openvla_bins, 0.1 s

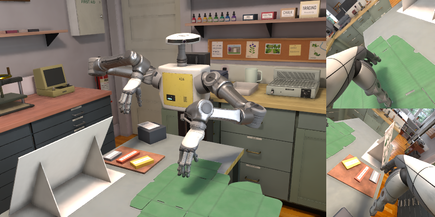R -147 -3 1437, 5 95 30, -54 28 -79, 104, tips 9 -10 133, 25 112 135, 7 113 135, -11 113 131. L 100 227 1134, 6 95 31, 50 -30 81, 104, tips 9 10 133, 25 -112 135, 6 -113 135, -11 -113 131. Base. Camera 637, -5 -95 -30

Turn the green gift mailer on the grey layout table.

128 128 128 128 128 128 255 128 128 128 128 128 128 128 128 128 128 128 128 120 137 120 128 128 128 255 128 128 128 128 128 128 128 128 128 128 128 128 128 128 128
